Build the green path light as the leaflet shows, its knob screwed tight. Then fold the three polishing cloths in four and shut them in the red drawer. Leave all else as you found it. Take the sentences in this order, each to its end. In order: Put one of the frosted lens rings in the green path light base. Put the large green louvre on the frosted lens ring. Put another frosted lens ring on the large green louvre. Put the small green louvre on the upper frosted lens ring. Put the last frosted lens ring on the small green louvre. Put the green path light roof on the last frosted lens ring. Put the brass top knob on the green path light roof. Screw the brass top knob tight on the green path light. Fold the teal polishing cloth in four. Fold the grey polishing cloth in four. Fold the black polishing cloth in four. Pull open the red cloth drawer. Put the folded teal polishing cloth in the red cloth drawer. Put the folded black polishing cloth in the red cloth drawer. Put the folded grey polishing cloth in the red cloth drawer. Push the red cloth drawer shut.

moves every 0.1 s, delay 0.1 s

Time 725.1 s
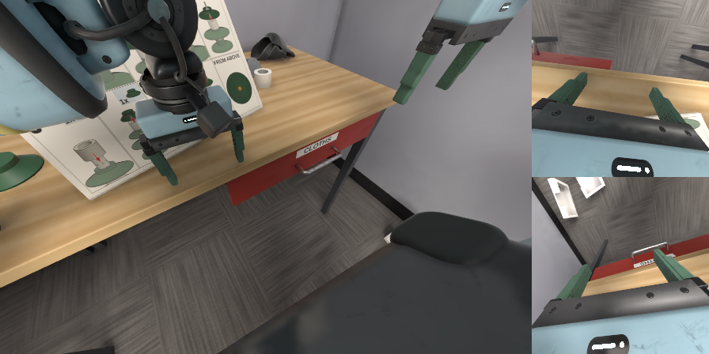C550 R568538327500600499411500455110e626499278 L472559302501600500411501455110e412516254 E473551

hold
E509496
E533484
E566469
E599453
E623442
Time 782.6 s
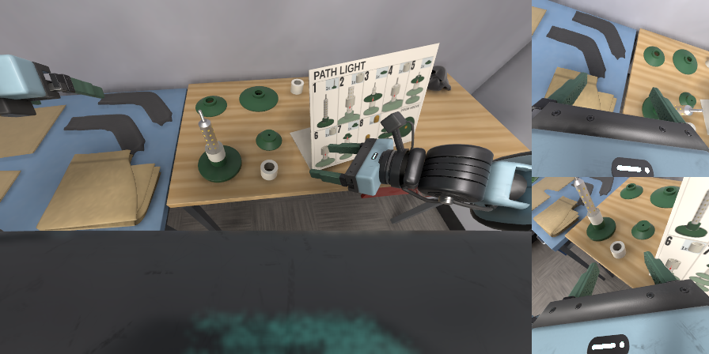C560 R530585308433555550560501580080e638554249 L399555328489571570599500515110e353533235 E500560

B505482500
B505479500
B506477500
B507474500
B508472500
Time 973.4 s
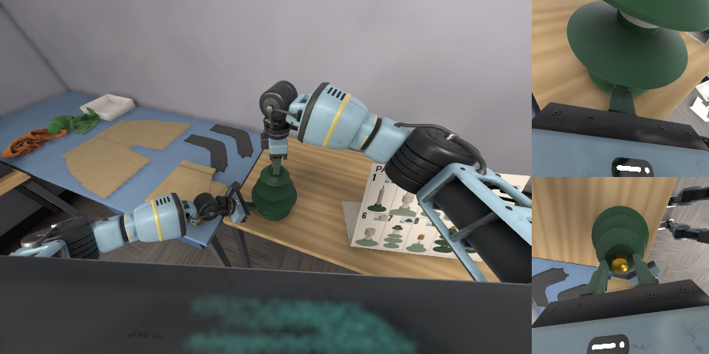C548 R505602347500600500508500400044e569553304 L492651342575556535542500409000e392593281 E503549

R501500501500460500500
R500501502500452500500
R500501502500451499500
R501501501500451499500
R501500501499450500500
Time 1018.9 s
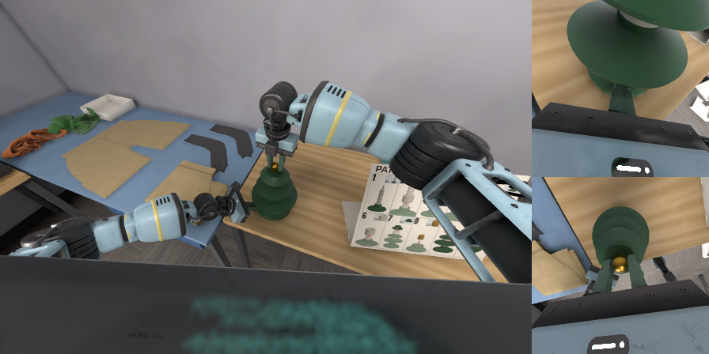C548 R505602347501600502590500456026e569550304 L492652343575556535542500409000e392593281 E503549

R500501501500504500500
R500501501500504500500
R500501501500505500500
R500501501499505500500
R500501501499505500500
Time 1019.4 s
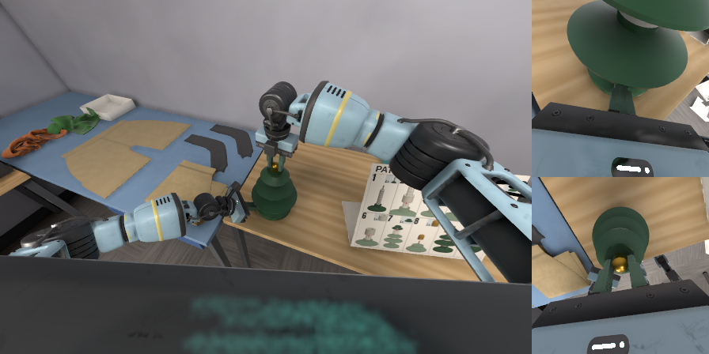C548 R505602347501600501588500452026e569550304 L492652343575556535542500409000e392593281 E503549

R500501501500505500500
R500501501500505500500
R500501501500505500500
R500501501500505500500
R500501501500504500500
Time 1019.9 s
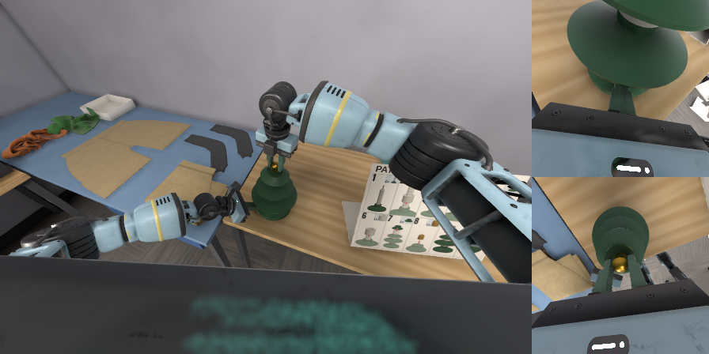C548 R505602347501600501584500446026e569550304 L492652343575556535542500409000e392593281 E503549

hold
hold
R501501501500504501500
R501501501500505501500
R501501501500506500500
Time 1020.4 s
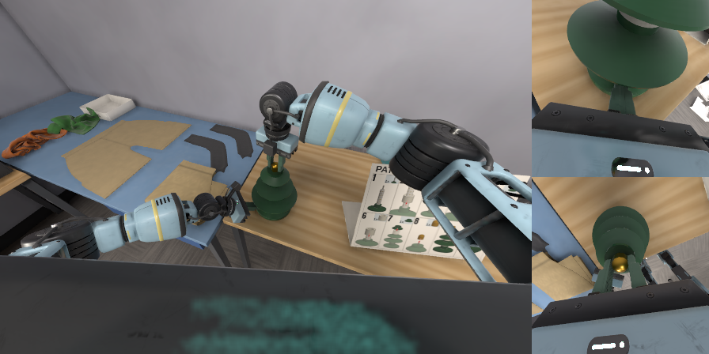C548 R505602347500600501582501443026e570550304 L492652342575556535542500409000e392593281 E503549

R501501501500506500500
R501501502500505500500
R501501501500505500500
R501501501500505500500
R501501501500505500500
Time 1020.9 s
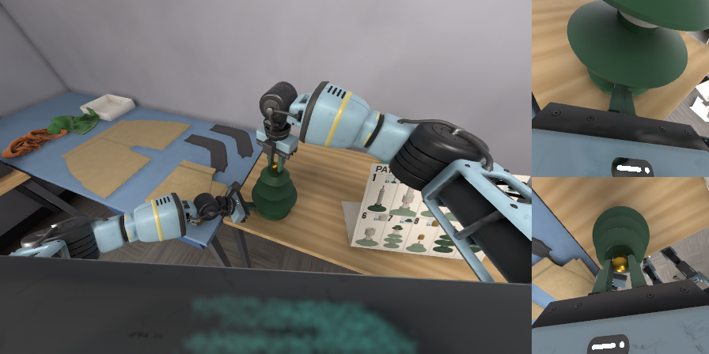C548 R505602347501600502578501437027e570550304 L492652342575556535542500409000e392593281 E503549

R501501501500505500500
R501501501500506500500
R500501501499506500500
R500501501499505500500
R500501501500505500500
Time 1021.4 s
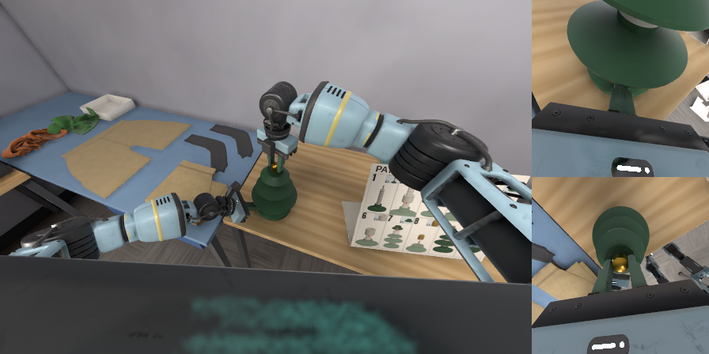C548 R505602347501600501573500431027e569551304 L492652343575556535542500409000e392593281 E503549

R500501501500505500500
R501501501500505500500
R501501501500505500500
R501501501500506500500
R500501501500506501500
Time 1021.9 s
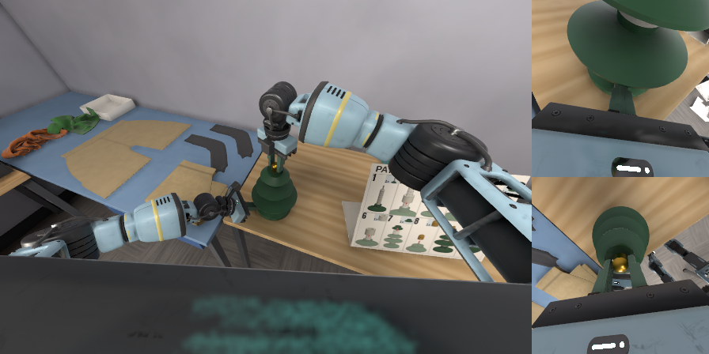C548 R505602347501600501567500426027e569551304 L492652342575556535542500409000e392593281 E503549

R500501501500505501500
R501501501500505500500
R501501501500505500500
R501501501500505500500
R500501501500505500500
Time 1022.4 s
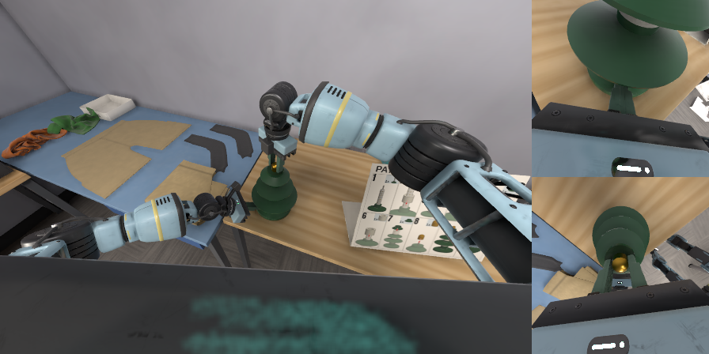C548 R505602347501600501561501421027e569551304 L492652342575556535542500409000e392593281 E503549

R500501501500505500500
hold
hold
R501501501500501500523
hold
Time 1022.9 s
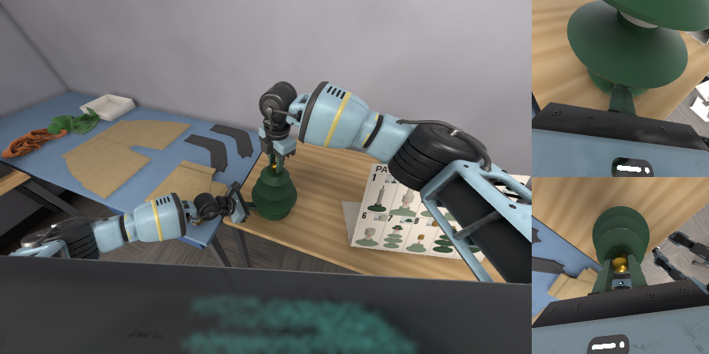C548 R505602347501600501558500419037e569551304 L492652343575556535542500409000e392593281 E503549

R500500501
hold
hold
hold
R500494501 L498505499
R500486501499500501500 L497501498
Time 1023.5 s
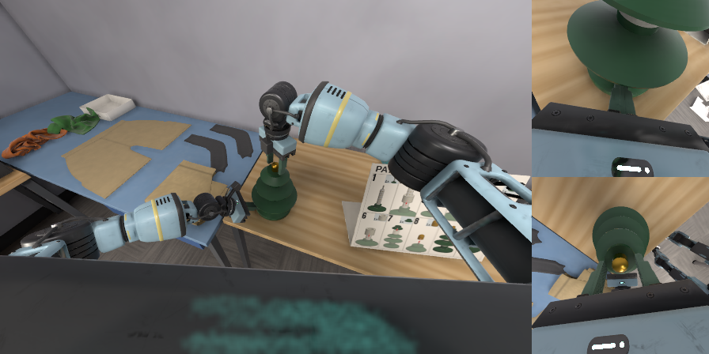C548 R505602347501600501558500418050e569550304 L492652342575556535542500409000e392593281 E503549

R500482500 L495498497
R500483499 L494494497
R499484499499499500500 L488489494
R501485498499498500500 L482486491
R511490490501494499500 L479484490
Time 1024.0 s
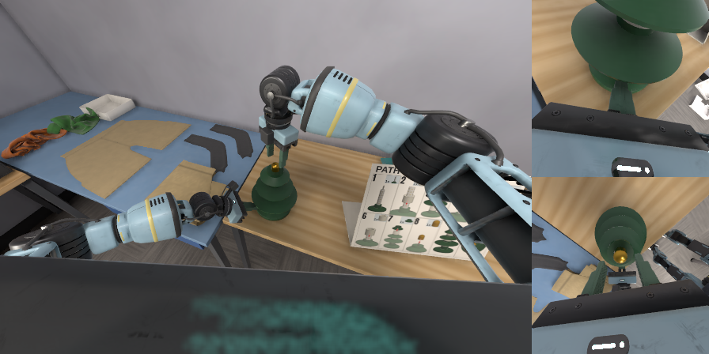C548 R505592347500600500558500419050e569545304 L487648340574557535542500409000e386590278 E503549

R522497482503489498500 L479484489
R527500478503487497500 L480485489
R527500477503487497500 L480484490499499500510
R525499477503487497500 L476482492497496503508
R525499477503487497500 L473480493495492506511
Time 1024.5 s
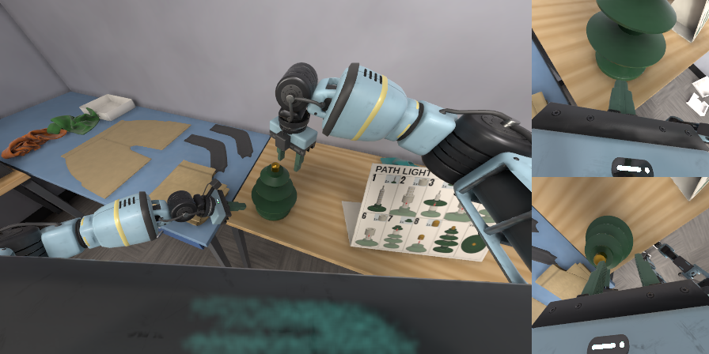C548 R517590337504600506574502433050e586545300 L475639335573558535544500410009e374583271 E503549

R526499477503487497500 L472478494495490508500
R527500477503487497500 L472478494495490508513
R526499478503487497500 L472478494494490508500
R526499479503487497500 L472478494494490508507
R531499482502488498500 L472477494494489508500
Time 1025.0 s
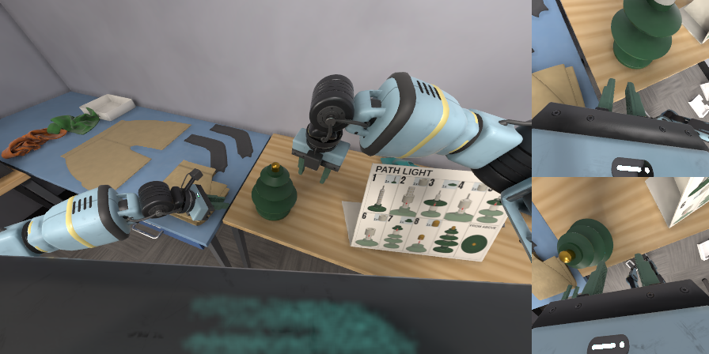C548 R531589324506599515589501454050e603545293 L460626331557572541560499420026e366574264 E503549

R537500485501489498500 L471478493494489508506e488477494
R539501486501490499500 L471478493494490508500
R539501486502491500500 L472478493494490508505
R539501486502491500500 L472480494493489506500
R539500486501490499500 L471483494492488505504
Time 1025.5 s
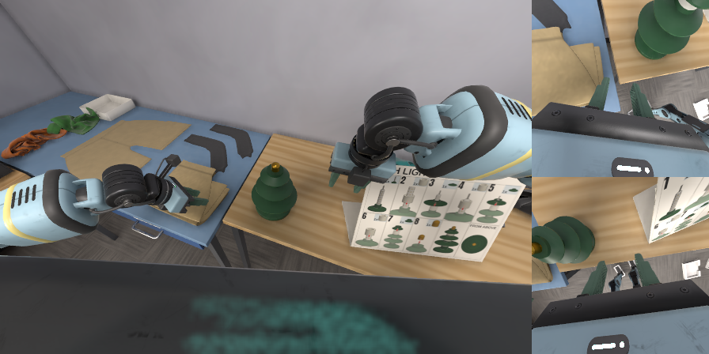C548 R551589316504598520596501472050e623545276 L444613328537583542575500434038e360563260 E503549

R539500487501490499500 L470483495492487505500
R539500487502490499500 L471483494492487505504
R539500486502491499500 L471484494492487504500
R539501486502491500500 L471484494492487504505
R539501486501490500500 L470483494491487505500
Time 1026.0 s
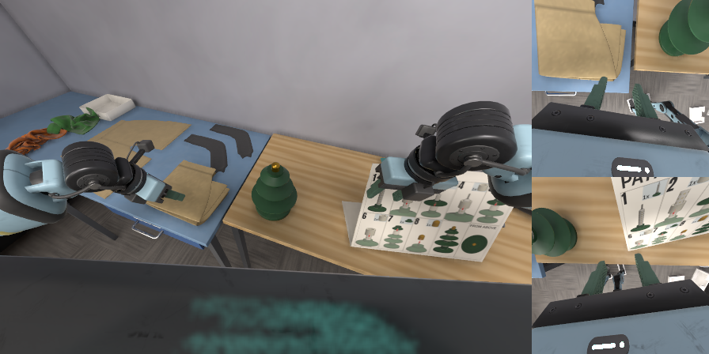C548 R573589308502597524600501490050e638545251 L428604325520591536589498455051e356555256 E503549

R536500487501491499500 L471482494491488505504
R522500493501494499500 L471483494492488505500
R507500498 L473485495493488504500
L483490497495492502500
L494497499
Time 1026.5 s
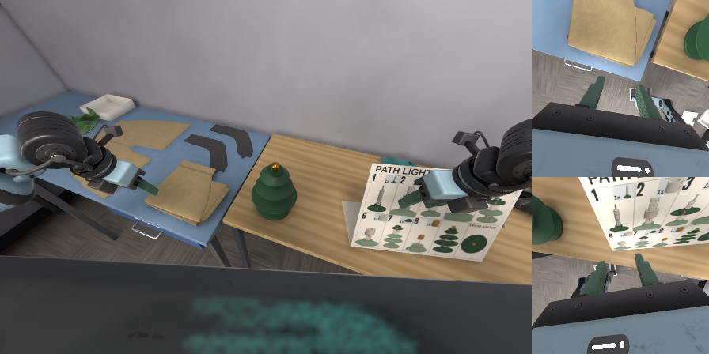C548 R585589304499597526600500502050e642544238 L413595322506597525597501476055e355551254 E503549

hold
hold
hold
hold
R500499499
R500499499
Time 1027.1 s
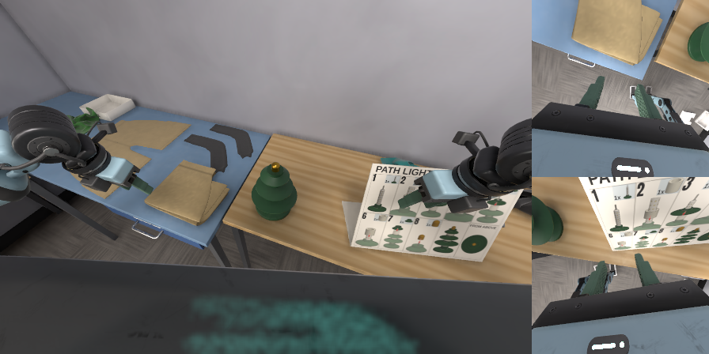C548 R585589304500597526600500502050e642544238 L412594321505597524597500477055e355551254 E503549

hold
hold
hold
B500502502
B501505504
B501508505
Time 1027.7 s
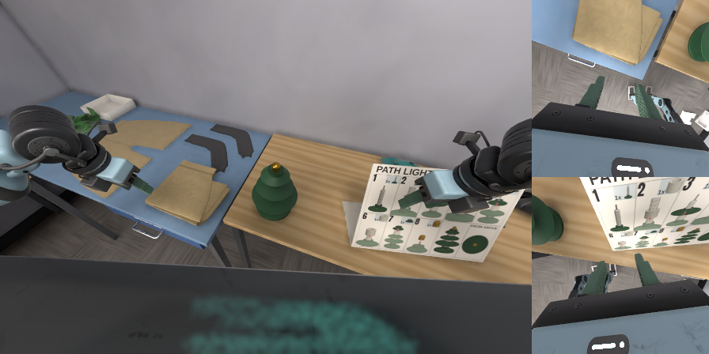C548 R585589304499597526600500502050e642544238 L412594321505597524597501477055e355551254 E503549

B501511506
B501513509
B501515511
B502518512
B502520513
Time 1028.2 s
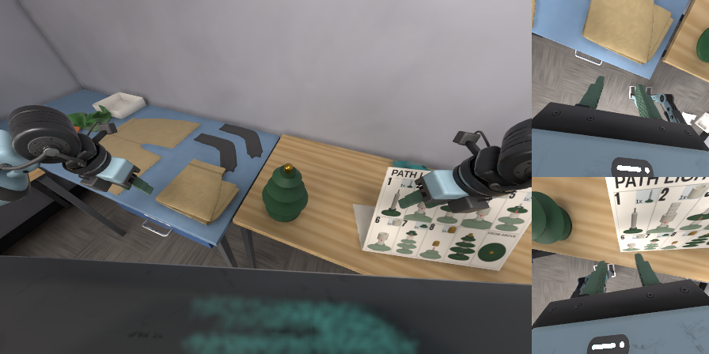C548 R585589304499597526600500501050e642544238 L412594321505597524597501477055e355551254 E503549

B502522515
B502524517
B502527518
B502528519
B503530520
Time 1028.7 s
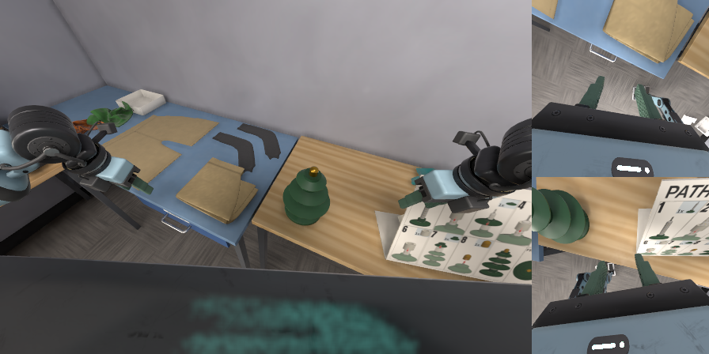C548 R585589304500597526600500502050e642544238 L412594321505597524597501477055e355551254 E503549

B503532521
B503533522
R499500500 B503535524
B503536525
B503537525
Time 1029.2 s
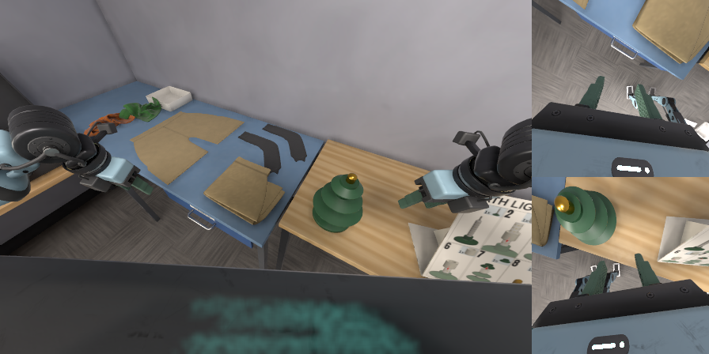C548 R585589304500597526600500502050e642544238 L412594321505597524597500477055e355551254 E503549

B503538525
B503539526
B503539527
B503539527
B503539527
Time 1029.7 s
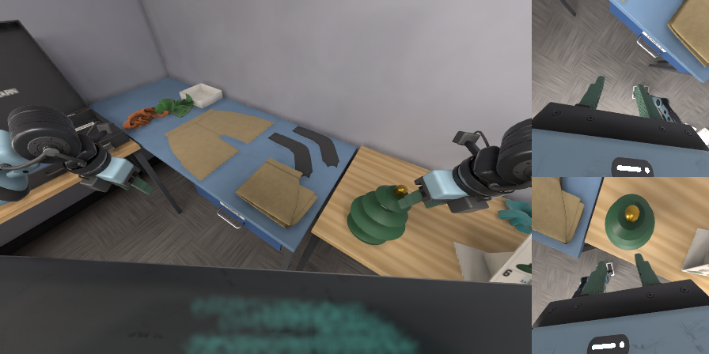C548 R585589304500597526600500501050e642544238 L412594321505597524597500477055e355551254 E503549

B503540527
B503540526
B503539526
B503539526
B503538526
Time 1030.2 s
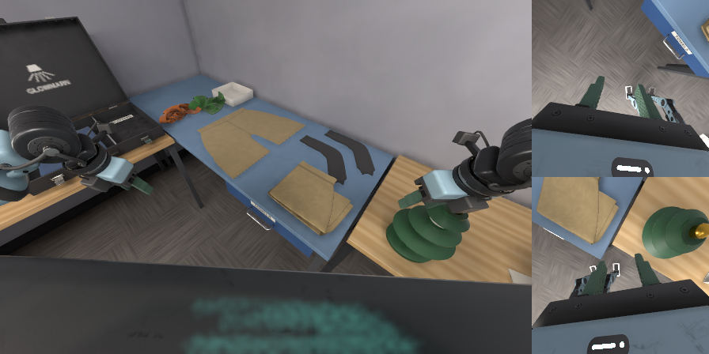C548 R585589304500597526600500501050e642544238 L412594321505597524597500477055e355551254 E503549

B503537526
B503536525
B503536524
B503534523
B503532522
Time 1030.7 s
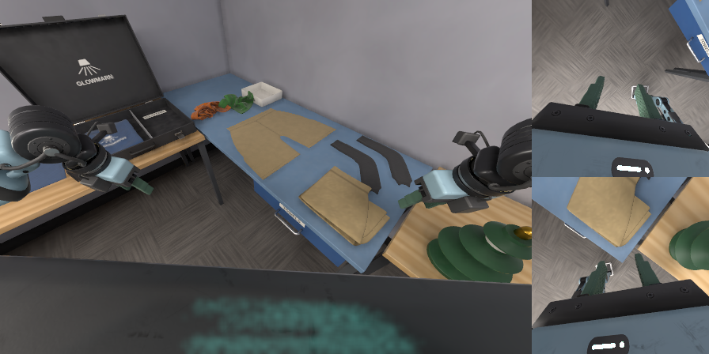C548 R585589304500597526600500501050e642544238 L412595321505597524597500477055e355551254 E503549

B503531521
L501500500500500501500 B502529519
B502527518
B502525517
B502524516
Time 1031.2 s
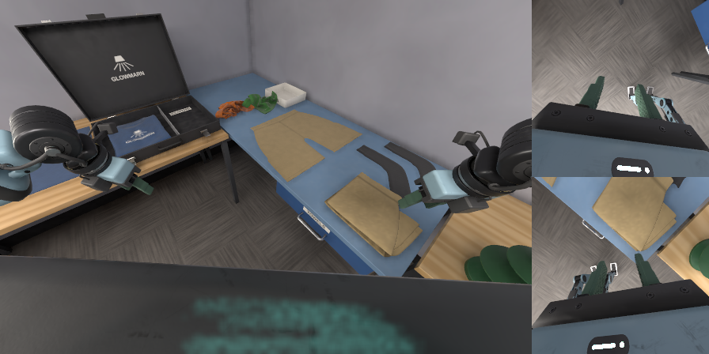C548 R585589304500597526600500501050e642544238 L412595321505597524597501477055e355551254 E503549

B502521514
B502519513
B502516511
B501514509
B501511508
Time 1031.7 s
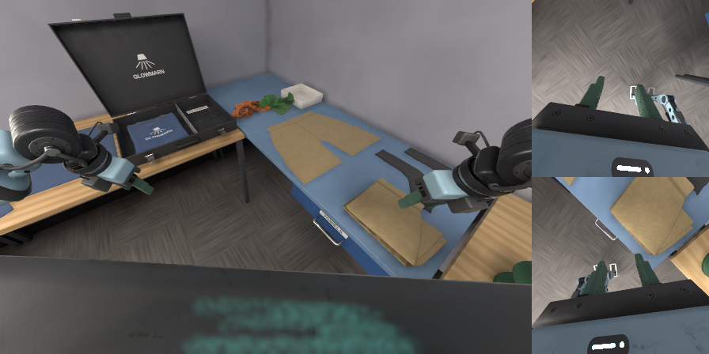C548 R585589304500597526600500501050e642544238 L412595321505597524597501477055e355551254 E503549

B501509506
B501506504
B500504503
hold
B502501503
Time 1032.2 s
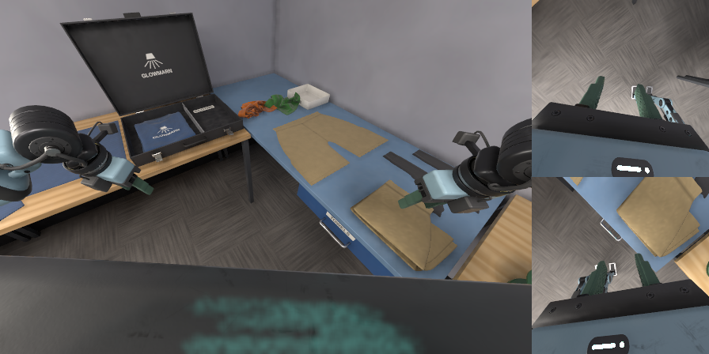C548 R585589304500597526600500501050e642544238 L412595321505597524597501477055e355551254 E503549

B504502508
B506503515
B508505521
B510507526
B512508530
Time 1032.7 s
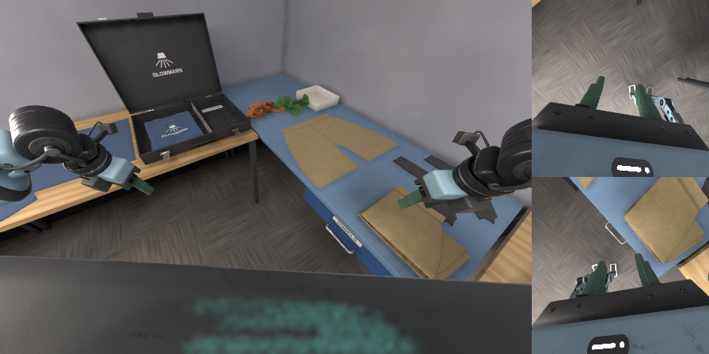C548 R585589304499597526600500502050e642544238 L412594321505597524597501477055e355551254 E503549

B514509535
B516510541
B518511546
B520513550
B522514555
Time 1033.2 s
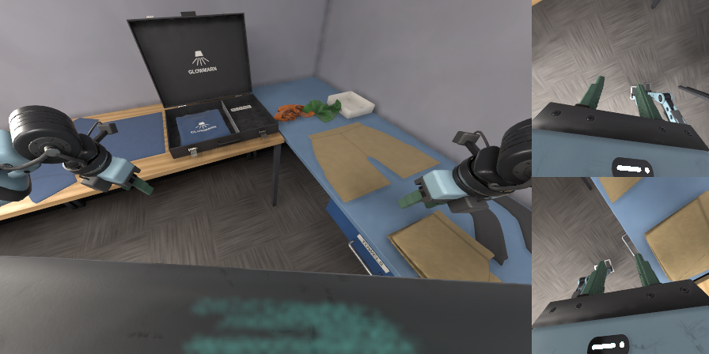C548 R585589304499597526600500502050e642544238 L412594321505597525597501477055e355551254 E503549

B523515559
B524516563
B526517566
B527518570
B528519573
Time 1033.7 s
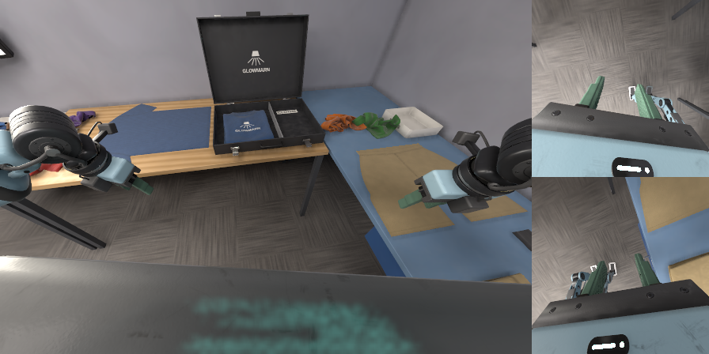C548 R585589304499597526600500502050e642544238 L412594321505597525597501477055e355551254 E503549

B529520575
B530521577
B531521580
B532522582
B532522584
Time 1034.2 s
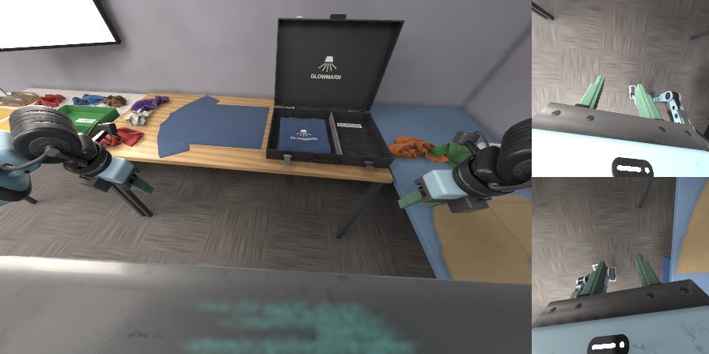C548 R585589304499597526600500502050e642544238 L412594321505597525597501477055e355551254 E503549

B532522584
B532523585
B533523585
L499500500 B533523585
B533522584
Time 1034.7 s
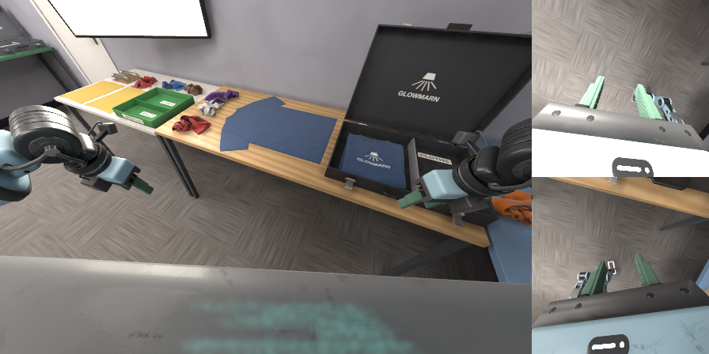C548 R585589304499597525600500502050e642544238 L412594321505597524597501477055e355551254 E503549

B532522584
B531522583
B531522581
B531521579
B530520577
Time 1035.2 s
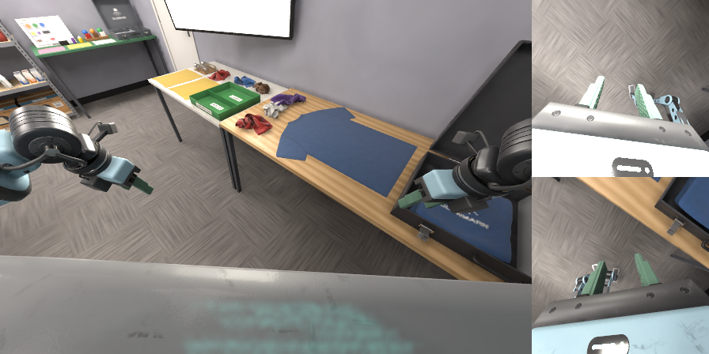C548 R585589304500597525600500501050e642544238 L412594321505597525597501477055e355551254 E503549

B529519575
B528519572
B526518569
B525517565
B524516561
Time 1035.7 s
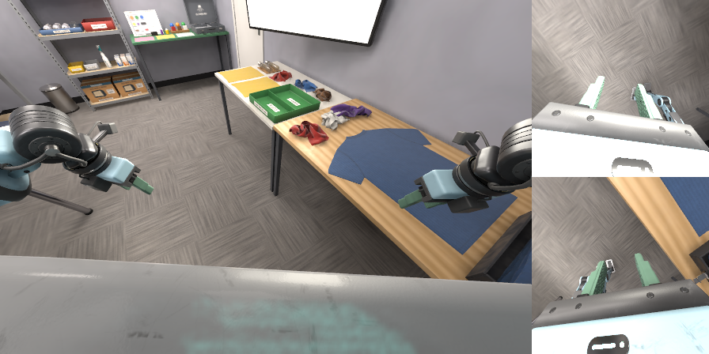C548 R585589304500597525600500501050e642544238 L412595321505597524597501477055e355551254 E503549

B522515557
B521513553
B519512549
B517511544
B515510539
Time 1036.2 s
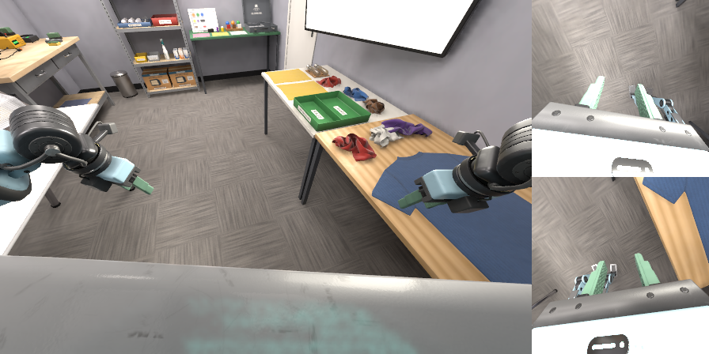C548 R585589304500597525600500501050e642544238 L412595321505597524597501477055e355551254 E503549

B514508534
B512507529
B510506524
B507505519
B505503513
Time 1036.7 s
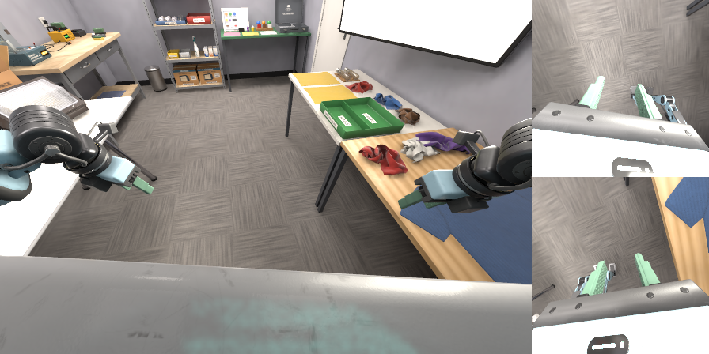C548 R585589304500597525600500501050e642544238 L412595321505597524597501477055e355551254 E503549

B503501507
hold
hold
hold
hold
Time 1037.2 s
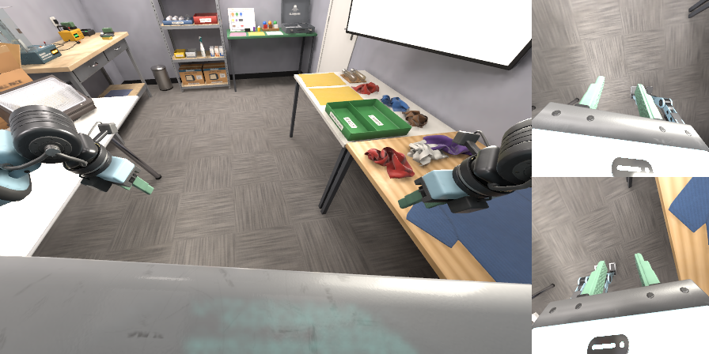C548 R585589304500597526600500501050e642544238 L412594321505597524597501477055e355551254 E503549

hold
hold
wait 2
E508486
E524458
E544425
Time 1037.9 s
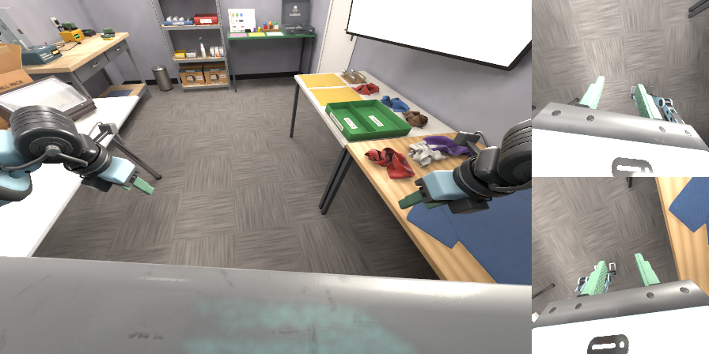C547 R586589302500597526600500500050e642545235 L414595322505597524597501475055e356552256 E504547

E558400
E562393
E554406
E537437
hold
